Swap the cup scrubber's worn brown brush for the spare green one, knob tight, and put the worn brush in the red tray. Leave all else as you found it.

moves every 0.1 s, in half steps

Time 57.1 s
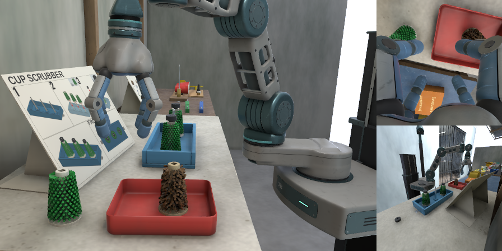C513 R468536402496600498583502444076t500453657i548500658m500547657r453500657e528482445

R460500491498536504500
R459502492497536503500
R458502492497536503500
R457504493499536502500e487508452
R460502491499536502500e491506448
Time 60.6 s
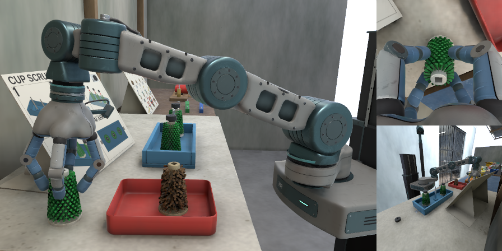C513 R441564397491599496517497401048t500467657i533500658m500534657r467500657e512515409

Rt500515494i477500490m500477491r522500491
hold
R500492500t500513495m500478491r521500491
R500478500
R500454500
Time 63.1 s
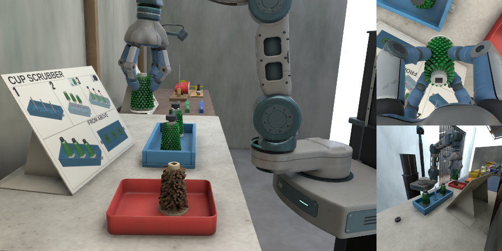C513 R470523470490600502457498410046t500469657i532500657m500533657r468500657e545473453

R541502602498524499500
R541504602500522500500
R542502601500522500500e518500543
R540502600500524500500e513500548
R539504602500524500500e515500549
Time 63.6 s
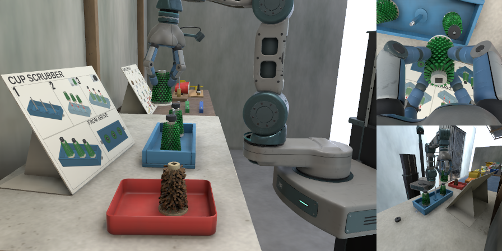C513 R481523497491599504439497421046t500469657i532500657m500533657r468500657e551473465

R540508595500522500500e517500550
R536508589500522500500e521500551
R525516564500516500500e528500559
R514522533500508500500e532500554
R505518509e522500534
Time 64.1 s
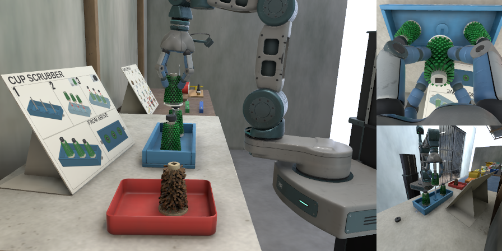C513 R488526514491600505429497430046t500469657i532500657m500533657r468500657e557473480

Re509500513
Rt500512495i478501490m500477490r521501491
Ri478501490r521501491
Ri478501490r521501491
Ri478501490r521501491
R503502499i478501490r521501491
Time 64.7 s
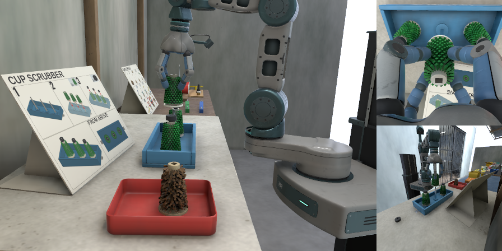C513 R488527514491599505429497430046t500469656i532500657m500533657r468500657e558473481

R503512499500502500500i478501490r521501491
R503522499i478501490r521501491
R501528498i478501490r521501491
R501532498i478501490r521501491
R501534498i478502490r521502491
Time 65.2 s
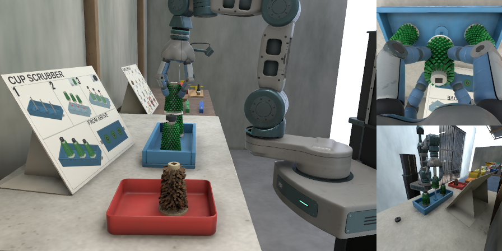C513 R488533513491599505428497431046t500469656i532500657m500533657r468500657e560473482

R500538500t500512496i478502490m499477490r521502491
R502548501i478502490m499477490r521502491
R502558501i478502490m499477490r521502491
R502566501i478502490r521502491
R502568501i478502490m499478490r521502491
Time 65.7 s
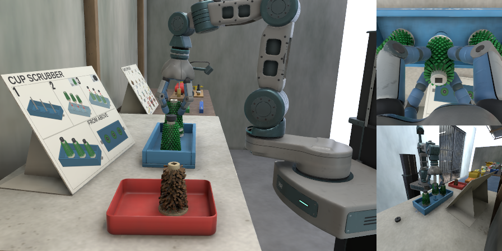C513 R488549514491600505428497431046t500468657i532500657m500533657r468500657e560473482

R502560501i478502490m499478490r521502491
R502546501i478502490m499478490r521502491
R502534501i478502490m499478490r521502491
R500522500i479502490m499478490r521502491
R500510500i478502490m499478490r521502491
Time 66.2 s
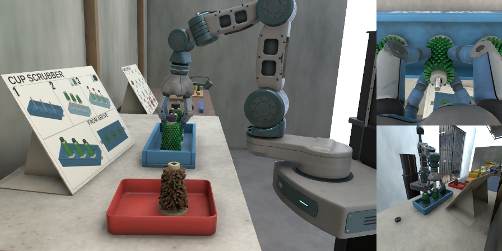C513 R488559514491599505428497431046t500468657i532500657m500533657r467500657e557473484

Ri479502490m499478490r521502491
Ri479502491m499478490r521502491
Ri479502491m499478490r521502491
Rt500507497i487501495m499486495r513501495
R500500500t500501499i498500499m500498499r502500499
Rt500498500i502500500m500502500r498500500
R500498500t500496500i504500500m500504500r496500500
R500492500t500494500i506500500m500506500r494500500
R500478500t500494500i506500500m500506500r494500500
R500456500499500497500t500496501m500503501r497500501
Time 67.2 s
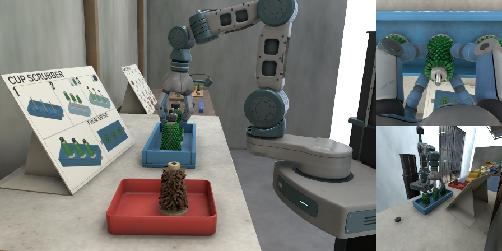C513 R488556514492600505428497431060t500461657i539500657m500540657r460500657e558473483

R500428500497500497500
R500412509498498495500
R503412532498490495500
R505432562498482495500
R507466591498472495500
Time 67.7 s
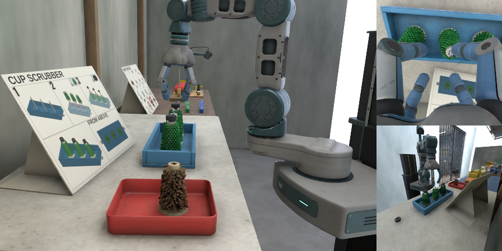C513 R489536522495600503435499424062t500460658i540500657m500540658r460500658e557473486

R510492608500466496500
R509502614499464497500
R511502615501466498500
R511502615501466498500
R510502612501464498500
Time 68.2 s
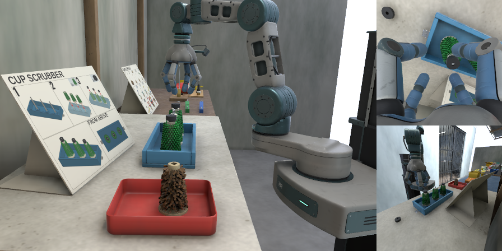C513 R491536553498600501463500407062t500460658i540500657m500540658r460500658e549475504

R509502614501464498500
R508502607501468498500e486532588
R507504585501476498500e497532578
R506504564500480500500e498530558
R502502554500482500500e492530547
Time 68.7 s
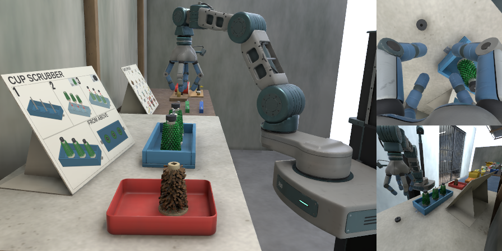C513 R493537576500600500487500401062t500460658i540500657m500540658r460500658e545483525

R503516561500482500500e487534547
R506544573500478500500e487542553
R503572570500480500500
R501594547500488500500
R496604523502494501500e509514519
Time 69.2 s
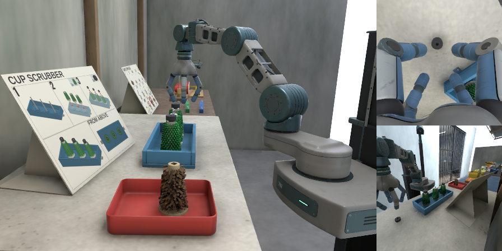C513 R494551591501600499502499400062t500460658i540500657m500540658r460500658e541493537

R496604509e508510512
R498590504
R496564500
R496534498
R500514500
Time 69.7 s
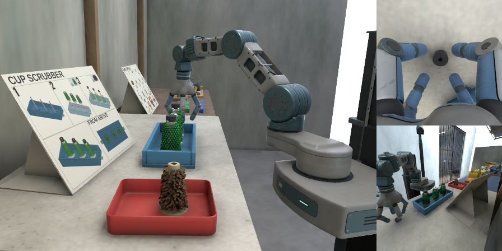C513 R493571592500600500503500400062t500460658i540500657m500540658r460500658e542496540

hold
hold
R501512498
R501524498
R499530497
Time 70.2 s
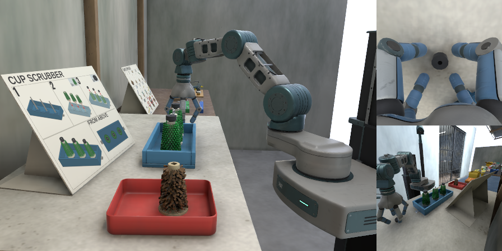C513 R493574592500600500503500400062t500460658i540500657m500540658r460500658e542496540

R499528497
R501518498
hold
hold
hold
Rt500506500i495500501m500494500r507500500
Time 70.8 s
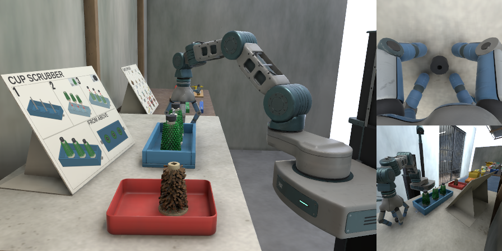C513 R493578592500600500503500400062t500460658i540500657m500540658r460500658e542497540

Rt500512500i489500501m500487500r513500500
R500502500t500512500i489500501m500487500r513500500
Rt500513500i487500500m500487500r513500500
Rt500506500i494500500m500494500r506500500
Rt500505500i493500500m500494500r505500500
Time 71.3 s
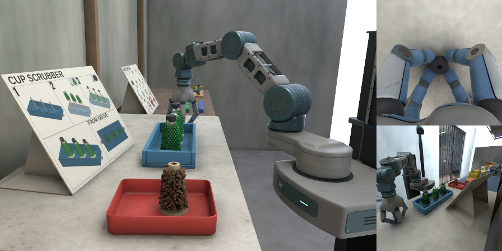C513 R493578592500600500503500400030t500476658i526500658m500525658r476500658e542497540

Rt500504499i495500498m500494498r506500498
Rt500510495i485500493m500485493r516500493
R500498500t500515492i478500488m500477487r523500487
R501484498500494500500t500512494i482500491m500480490r519500490
R501466498500488500500r519500490
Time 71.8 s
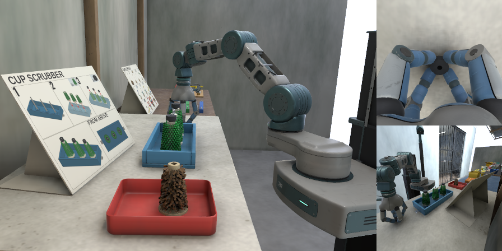C513 R493576591500600500506500400025t500479657i523500657m500523657r478500657e542496540

R501438498500476500500t500508496i487500494m500485493r515500493
R502412496500466500500t500509496
R502394496500460500500i485500493m500483492r517500492
R502390492498458499500t500512494i482500491m500480490r520500490
R501400483498456499500t500514493i479500489m500477488r522500488
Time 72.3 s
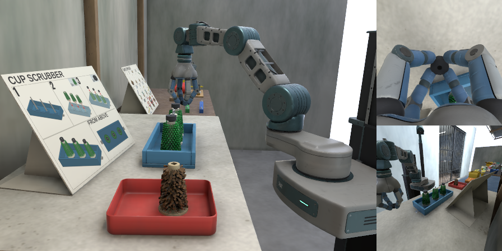C513 R494554591500600500534500406026t500478657i523500657m500523657r478500657e543493538

R501410470498456499500i478500489m500476487r523500487
R496428446498456499500t500515493i478500488r524500486
R490452416500456500500i477500488m500475486e525464459
R491474399501458498500r525500486e547466460
R494488392500462500500e547474460
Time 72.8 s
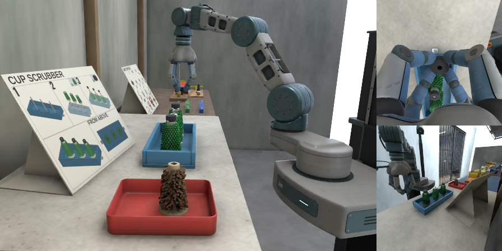C513 R493537574500600501569501427025t500479656i522500657m500522657r479500657e548486529

R490500388498464499500
R490504383498464499500
R489504385498464499500e527480460
R489504385498466499500e523494473
R491506386500466500500e516498479
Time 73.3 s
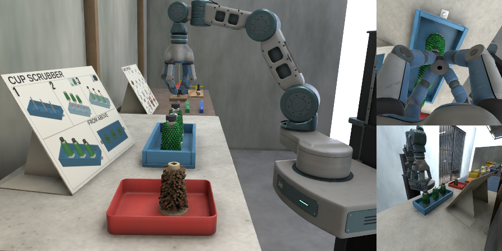C513 R490536541500600501590500457025t500479656i522500657m500522657r479500657e557482519

R490512383498464499500e505494474
R491514386498466499500e503494470
R492516393497468501500e501500474
R496520417497474501500
R497530454498486499500
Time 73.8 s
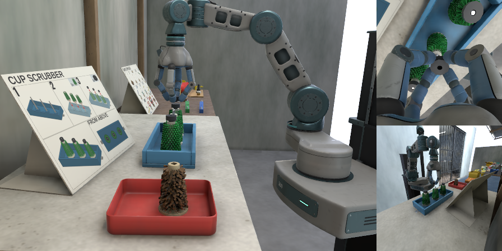C513 R488539515500600501599501483025t500479656i522500657m500522657r479500657e557484513

R497530483
R500518496
R501506498497500501500t500510495i485500492m500482490r517500491
Rt500510496i485500493m500482491
hold
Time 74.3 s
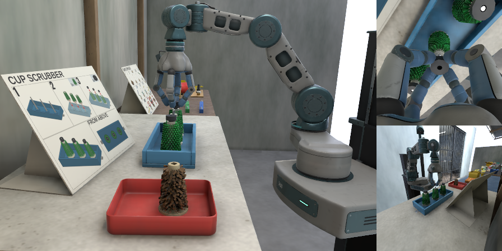C513 R488542514500600500599500484025t500478657i523500657m500523657r478500657e557486513

R498504499t500511495i484500492m500481490r519500490
R498510499
R499516497
R501518498
R500518500
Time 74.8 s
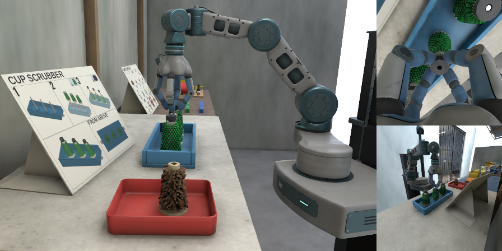C513 R487546514500600500599500484025t500478657i523500657m500522657r479500657e556489513

R500518500
R500514500
hold
Rt500513494i481500491m500478489r521500489
Rt500515493i478500489m500475487r524500487
Rt500517492i475500487m500473485r527500485
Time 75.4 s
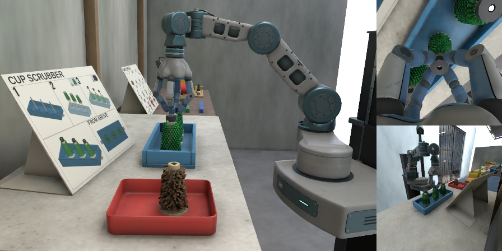C513 R487547514499600500599501484025t500479656i523500657m500522657r479500657e556491514

R500504500500508500500r526500485
R499504502500524500500t500516492i476500487
R499504502499554497500
R499504502499586497500
R499504502500606500500
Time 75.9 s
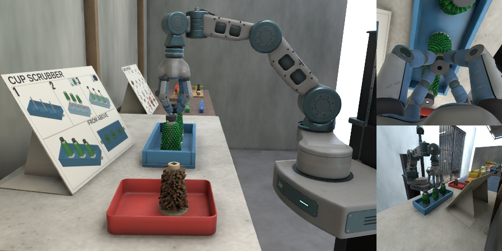C513 R487547514500600499581500441025t500479656i522500657m500522657r479500657e557490513

R500504500500612500500
R500504500500614500500
R500504500501614498500
R500504500501614498500e498512490
R500504500501612498500
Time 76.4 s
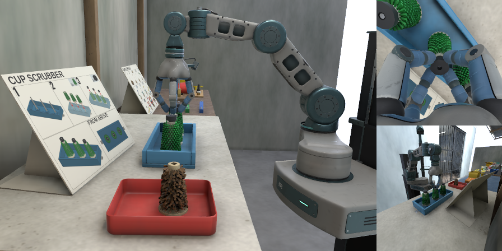C513 R487547514500600500490500400025t500479656i522500657m500522657r479500657e559490510

R500504500500612500500
R500504500500614500500
R500504500500614500500e502484501
R500504500498614499500e500476509
R500504500498614499500
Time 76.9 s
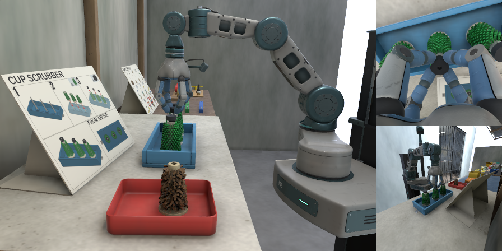C513 R488547514500600500409500458025t500479656i522500657m500522657r479500657e559488509

R500506500500614500500
R498504499500612500500
R498504499498612499500
R498504499498612499500
R498504499500614500500e497504501
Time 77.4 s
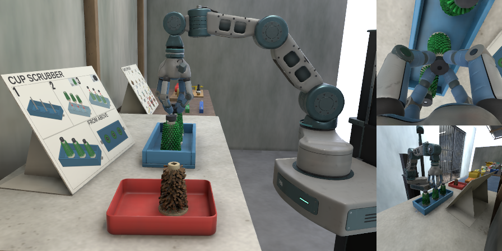C513 R488547514500600500412500547025t500479656i522500656m500522657r479500657e559487509

R498504499500614500500
R498504499500612500500
R497504501500612500500
R497504501500614500500
R497504501500614500500
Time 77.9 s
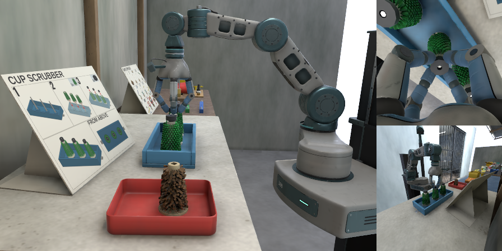C513 R488547514500600500507500600025t500479656i522500656m500522657r479500657e559489508

R497504501500612500500
R499504502500612500500
R499506502500614500500
R499506502500614500500
R499504502502612501500
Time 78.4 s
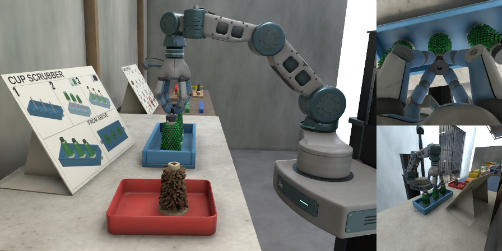C513 R488548514500600499584501554025t500479656i522500656m500522657r479500657e556492505

R499504502503612499500
R499504502501614498500e483498494
R499504502501590498500
R500504500500544500500
R499504502500512500500
